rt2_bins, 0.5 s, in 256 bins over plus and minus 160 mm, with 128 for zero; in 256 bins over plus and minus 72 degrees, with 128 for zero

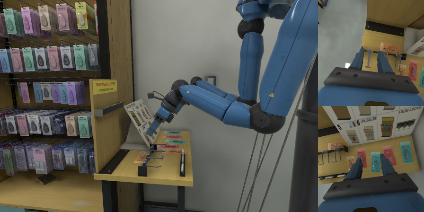R 446 -401 211, 57 0 -82, 0 -100 0, 52. L 534 -6 192, 57 0 -82, 0 -100 0, 40. Base. Camera 384 719 410, 15 -98 -14, -99 -15 -2

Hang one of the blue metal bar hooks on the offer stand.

0 128 128 118 128 128 128 114 128 128 118 128 128 128 146 128 128 128
